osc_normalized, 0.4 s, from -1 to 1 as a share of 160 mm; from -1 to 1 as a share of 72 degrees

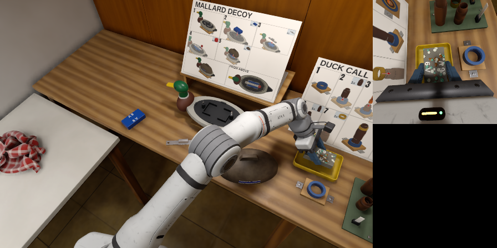R 552 -564 58, -21 -58 -79, -94 34 0, 52. Base. Camera 27 -263 900, 57 19 -80, 20 -98 -9

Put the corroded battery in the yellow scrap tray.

[0.015, -0.002, -0.143, 0.000, 0.000, 0.000, 0.27, 0.000, 0.000, 0.000]
